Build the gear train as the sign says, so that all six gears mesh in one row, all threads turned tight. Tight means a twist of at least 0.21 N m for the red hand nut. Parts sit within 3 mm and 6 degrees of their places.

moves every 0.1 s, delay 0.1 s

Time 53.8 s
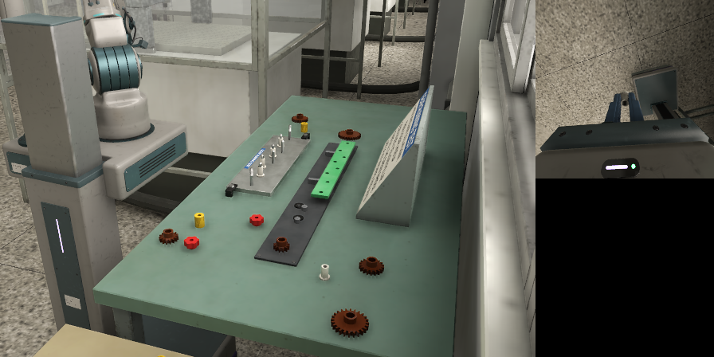C525 R379632692500600500585500448013e378506636

B501502482
B500502473
R501500500 B499502465
B500502458
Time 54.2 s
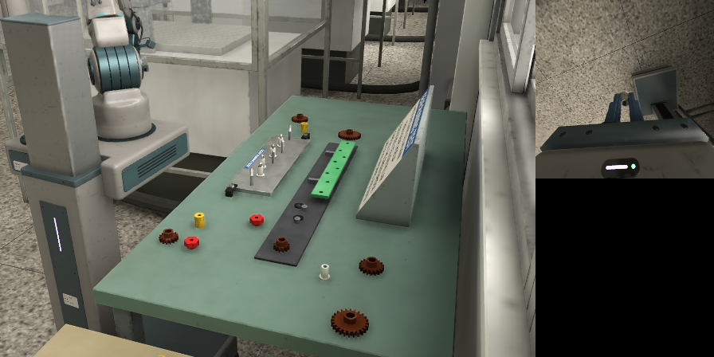C525 R385632694500600500582500443013e381506638

R501500500 B500502452
B500502446
B500502440
B500502434
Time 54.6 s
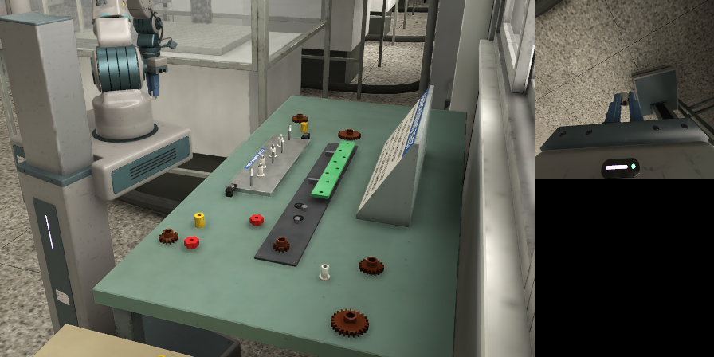C525 R403632694500600500574500432013e390506639

R501500500 B500502429
B500502424
B501502421
B501502417
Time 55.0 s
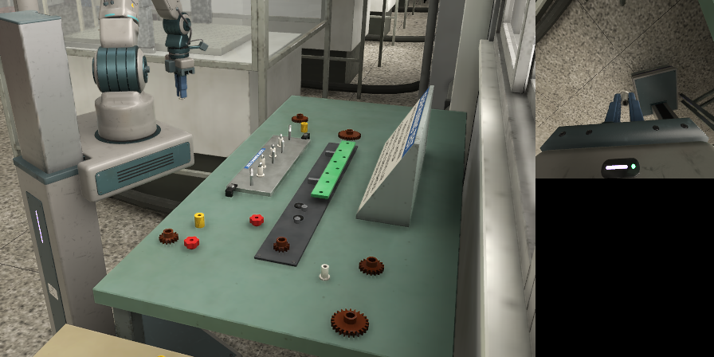C525 R427632690500600500559500419013e403506639

B501502413
B501502410
B501502410
B501502409
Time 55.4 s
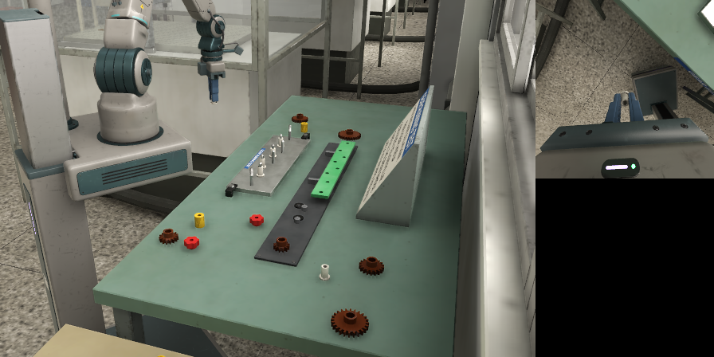C525 R455632679500600500537500407013e419506635

B500502409
B500502409
B501502410
B501502413
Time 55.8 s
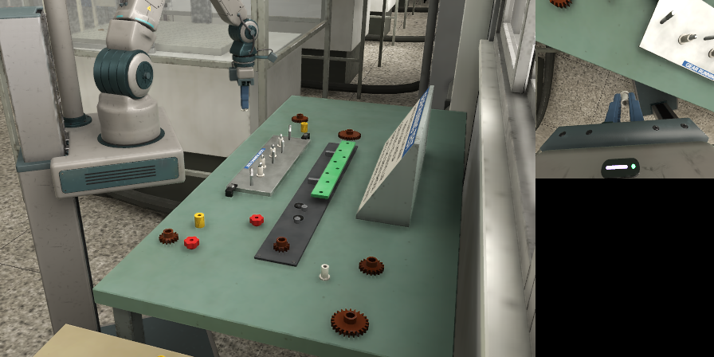C525 R480632660500600500512500401013e434506627

B501502415
B501502418
B502503423
B503503426
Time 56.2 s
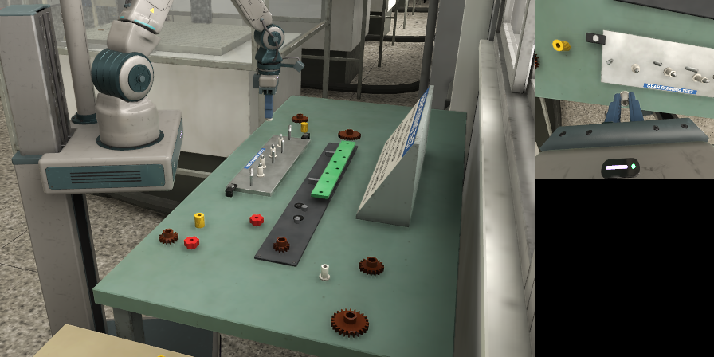C525 R498632637500600500489500401013e446506616

B503503430
B502503435
B502503441
B502503449
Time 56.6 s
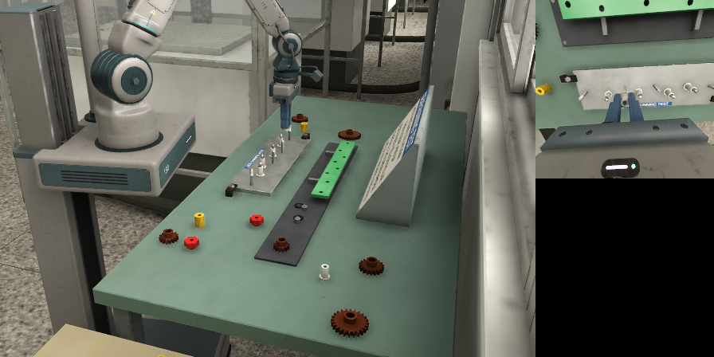C525 R509632616500600500470500405013e454506605

B502503456
R500500501 B502503461
B502503469
B501503476
